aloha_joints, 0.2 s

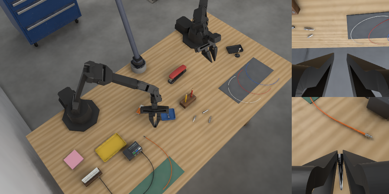R joints 55 26 99 -42 66 -62, 403 -194 43, 48 -38 -79, -65 -76 -2, 7. L joints 51 -18 126 -44 46 68, 358 259 195, 70 -9 -71, 12 99 0, 18. Camera 871 -546 1265, -44 30 -85, 62 78 -5
[0.894, -0.318, 2.202, -0.762, 0.795, 1.195, 0.28, 0.966, 0.445, 1.727, -0.740, 1.148, -1.089, 0.11]

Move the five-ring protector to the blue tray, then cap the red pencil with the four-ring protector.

[0.894, -0.318, 2.202, -0.762, 0.795, 1.195, 0.27, 0.991, 0.434, 1.647, -0.731, 1.191, -1.075, 0.05]
